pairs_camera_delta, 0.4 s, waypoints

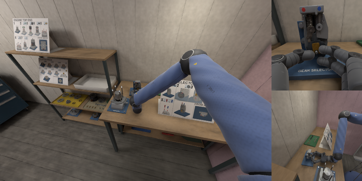R 23 0 950, 4 -57 82, 99 12 4, 7, tips 0 -17 158, 15 14 161, -15 11 159. Base. Camera 1453, 0 -79 -62

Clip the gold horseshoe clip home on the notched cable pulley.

position x=+0 y=-2 z=-2 rotation rx=-0.1 ry=+0.2 rz=-0.2 grip=-7 thumb thumb_x=+0 thumb_y=+3 thumb_z=-1 index index_x=+0 index_y=-3 index_z=-2 middle middle_x=+0 middle_y=+0 middle_z=+0 | base forward=+0 left=+1 turn_left=+0.0
